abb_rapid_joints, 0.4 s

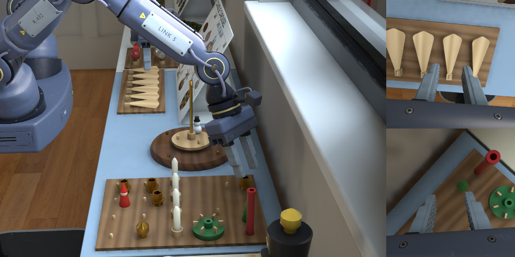R joints 13 45 -10 76 -38 35 48, 609 -450 117, 31 -29 -91, -68 -73 0, 38. L joints -17 28 -14 118 -22 38 22, 394 185 124, 0 0 -100, 0 -100 0, 30. Torso joints 506. Base. Camera 442 -1519 743, 5 90 -44, 100 -6 -1
T_ROB_R: MoveAbsJ [13.2,44.6,-9.7,75.8,-37.8,34.6,48.2], vmax, fine, tool0;
T_ROB_R: g_MoveTo 38.0;
T_ROB_L: MoveAbsJ [-17.3,28.2,-14.2,118.0,-21.9,38.2,22.3], vmax, fine, tool0;
T_ROB_L: g_MoveTo 30.0;
Set_torso [505.6];
Set_base [0.0,0.0,0.0];

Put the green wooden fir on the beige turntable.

T_ROB_R: MoveAbsJ [18.8,48.5,-8.5,72.2,-36.9,31.2,43.4], vmax, fine, tool0;
Set_base [0.0,-0.2,0.0];
